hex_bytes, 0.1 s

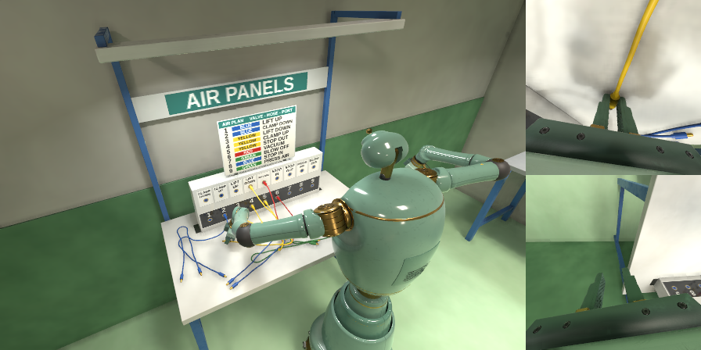R 759 872 1251, -29 91 31, -76 -1 -65, 31. L -236 1064 982, -43 90 5, -11 0 -99, 14. Base. Camera 1079, -2 55 83, 100 4 0

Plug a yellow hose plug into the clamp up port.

800800800800800800B7A7FD7FE7ED800800800FED800800800
